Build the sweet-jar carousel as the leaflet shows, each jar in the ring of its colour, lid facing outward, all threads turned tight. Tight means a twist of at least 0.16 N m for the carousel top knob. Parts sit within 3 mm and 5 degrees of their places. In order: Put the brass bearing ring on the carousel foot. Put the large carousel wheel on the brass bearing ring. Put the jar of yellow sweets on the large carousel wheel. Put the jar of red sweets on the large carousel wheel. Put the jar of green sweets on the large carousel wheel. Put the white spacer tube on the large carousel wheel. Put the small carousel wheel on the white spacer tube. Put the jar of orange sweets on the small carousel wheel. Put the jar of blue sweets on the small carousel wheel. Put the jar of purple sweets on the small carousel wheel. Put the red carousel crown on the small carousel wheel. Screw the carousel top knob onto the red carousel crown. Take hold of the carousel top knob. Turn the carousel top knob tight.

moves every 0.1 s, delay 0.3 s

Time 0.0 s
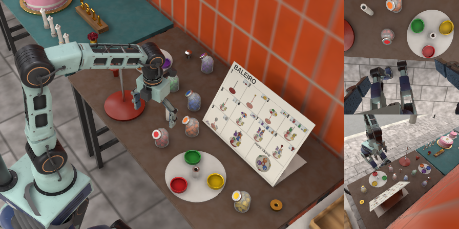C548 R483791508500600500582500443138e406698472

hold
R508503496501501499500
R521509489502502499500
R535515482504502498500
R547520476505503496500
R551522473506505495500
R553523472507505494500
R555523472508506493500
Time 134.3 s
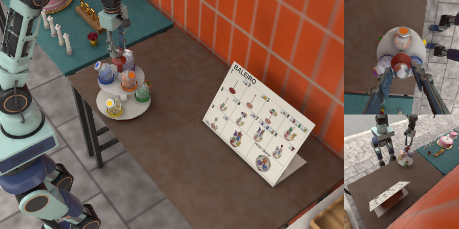C548 R446778584500600500461500408044e402669519

R500500500500450500500e510503493
R500500500500449500500
R500500499500450500500
R500500501500449500500
R500500501501449500500
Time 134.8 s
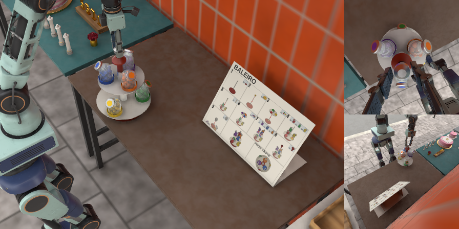C548 R446778584500600500545500411044e405670516

R500500500501449500500
R500500499500449500500e514505491
R500500500500450500500
R501500500500449500500
R500500500500449500500
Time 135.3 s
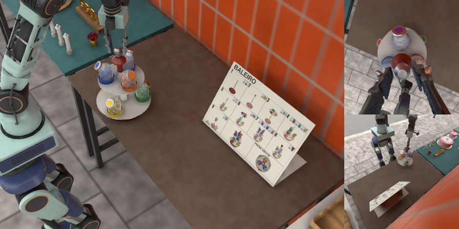C548 R446778584500600501599500486044e409672513

R500500500500449500500
R500500500500449500500
R500499500500449500500e518511489
R500500500501450500500
R501500500501449500500
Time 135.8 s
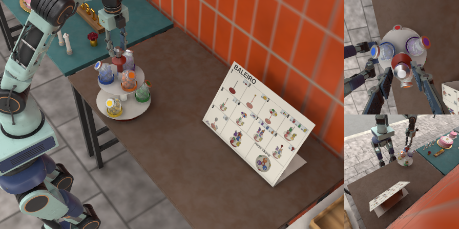C548 R446778584500600500568500573044e417675508

R500500500500449500500
R500500500500449500500
R500500500500450500500
R500500500500451500500e520518492
R500500500500462500500
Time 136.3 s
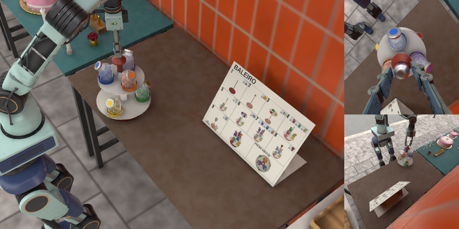C548 R446778584500600500469500595044e428683502

R500500500500474500500
R499500500500486500500
hold
hold
R500500500500501500478
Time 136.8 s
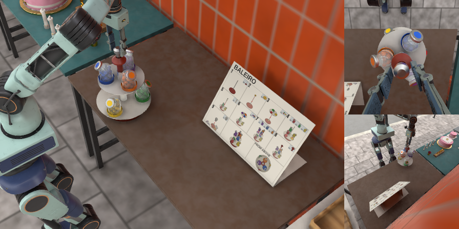C548 R446778584500600499419500559044e435689499

hold
hold
hold
hold
hold
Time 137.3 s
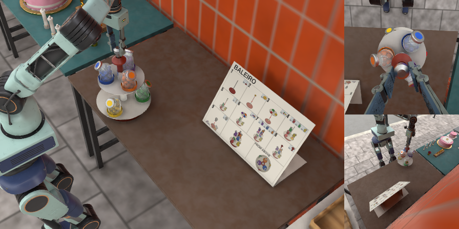C548 R446778584500600499419500559033e435689499

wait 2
R500500501500514500500
R500500501500529500500
R500501501500540500500
R500501500500547500500
R500501500500549500500e483486507
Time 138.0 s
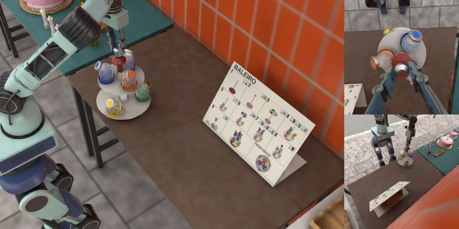C548 R446778584500600499429501570032e434688500

R500501500500550500500
R500501500500550500500
R500501500500551500500
R500501500499551500500
R500502500499551500500e486492510
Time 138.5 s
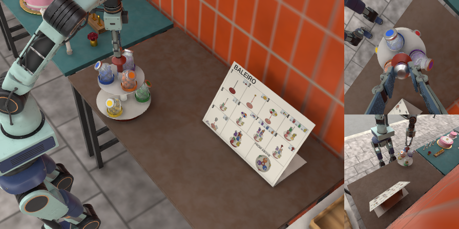C548 R446778584500600500510500599032e425680503

R500502500499550500500
R500502500499550501500
R499502500499551501500
R499502500499550501500
R499502500499550501500
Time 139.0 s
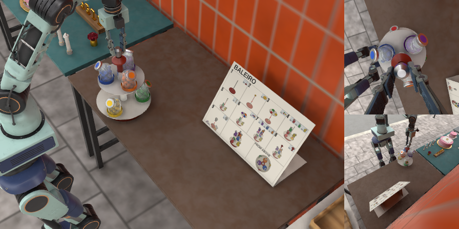C548 R446778584500600501588500548032e416675509

R499502500499550501500e492497507
R499502500499550501500
R499502500499550500500
R499502500500550500500
R499502500500550501500
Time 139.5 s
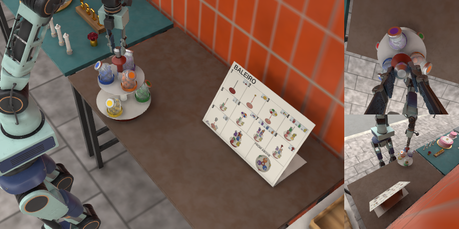C548 R446778584500600500585500447032e407671514

R499502500499550501500
R499503500499551500500e496499505
R499503500500551500500
R499503500500550500500
R499503500499549500500
